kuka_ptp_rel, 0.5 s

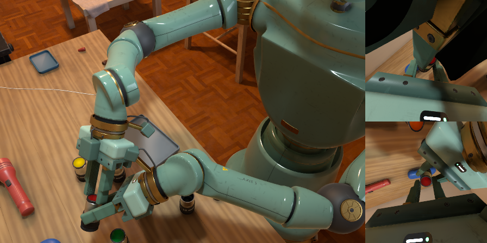R joints 95 28 -61 83 86 -90 -105, 726 -118 153, 58 27 -77, -10 96 26, 30. L joints 85 2 -67 70 34 -51 15, 750 -107 121, 79 -48 -38, -60 -51 -62, 34. Torso joints 167. Camera 825 218 741, -45 -45 -77, -71 70 0

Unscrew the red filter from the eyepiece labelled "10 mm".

R: PTP_REL {A1 0.42, A2 0.43, A3 -1.01, A4 0.27, A5 -0.08, A6 1.11, A7 -45.33}
R: GRIP(0.0)
L: GRIP(24.3)
